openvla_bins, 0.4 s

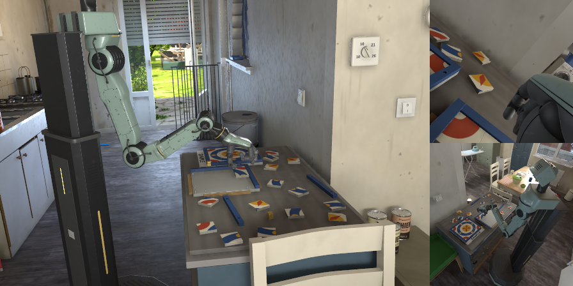R 123 94 1649, 19 94 29, 97 -23 9, 36, tips 20 18 137, 20 95 138, 8 52 88, -13 48 78. Base. Camera 617, -5 -96 -27

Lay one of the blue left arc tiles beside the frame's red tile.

174 107 189 118 73 137 83 128 127 128 128 128 128 128 128 129 128 128 128 128 128 128
